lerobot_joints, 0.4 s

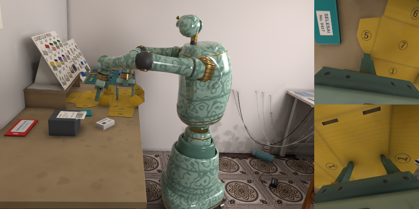R joints 100 22 -97 99 -113 80 -36, 489 -7 17, 1 26 -96, -100 2 0, 80. L joints 111 17 -111 71 -109 80 -149, 643 104 43, 22 0 -98, -1 -100 0, 0. Torso joints 238. Base. Camera 470 1508 528, -11 -94 -33, -99 9 9
{"right_j1.pos": 99.5, "right_j2.pos": 22.2, "right_j3.pos": -96.9, "right_j4.pos": 98.7, "right_j5.pos": -113.2, "right_j6.pos": 79.9, "right_j7.pos": -35.5, "right_grip.pos": 72, "left_j1.pos": 111.0, "left_j2.pos": 16.7, "left_j3.pos": -110.9, "left_j4.pos": 71.4, "left_j5.pos": -109.3, "left_j6.pos": 80.4, "left_j7.pos": -148.9, "left_grip.pos": 0, "t1.pos": 237.6, "forward.pos": 0.0, "left.pos": 0.0, "turn_left.pos": 0.0}

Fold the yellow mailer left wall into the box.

{"right_j1.pos": 99.1, "right_j2.pos": 22.6, "right_j3.pos": -97.1, "right_j4.pos": 100.3, "right_j5.pos": -114.0, "right_j6.pos": 79.7, "right_j7.pos": -33.0, "right_grip.pos": 72, "left_j1.pos": 111.4, "left_j2.pos": 17.1, "left_j3.pos": -110.9, "left_j4.pos": 73.0, "left_j5.pos": -109.0, "left_j6.pos": 80.6, "left_j7.pos": -149.5, "left_grip.pos": 0, "t1.pos": 236.8, "forward.pos": -0.1, "left.pos": 0.0, "turn_left.pos": 0.0}
